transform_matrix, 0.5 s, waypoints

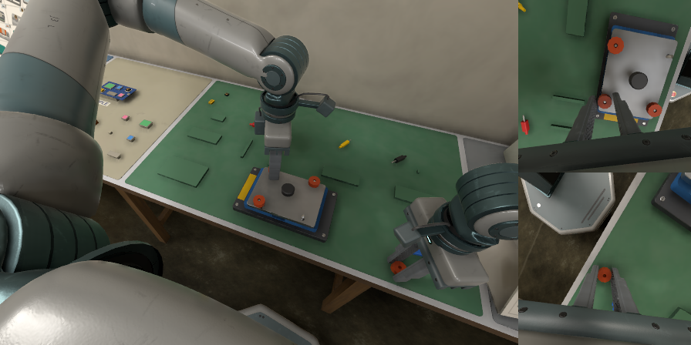R 382 -137 14, 0 0 -100, 87 49 0, 24. L 461 183 55, 0 0 -100, -90 -43 0, 33. Base. Camera 121 36 512, 54 30 -79, 48 -88 0
right matrix: -0.493 0.870 0.002 0.382 0.870 0.493 0.002 -0.137 0.001 0.002 -1.000 0.014; gripper: 0.024
left matrix: 0.432 -0.902 0.002 0.461 -0.902 -0.432 0.001 0.183 0.000 -0.002 -1.000 0.055; gripper: 0.033
base: 0.000 0.000 0.000

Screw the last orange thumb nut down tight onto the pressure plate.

right matrix: -0.492 0.870 -0.002 0.382 0.870 0.492 -0.001 -0.136 0.001 -0.002 -1.000 0.039; gripper: 0.019
left matrix: 0.524 -0.852 0.000 0.460 -0.852 -0.524 0.001 0.183 -0.001 0.000 -1.000 0.077
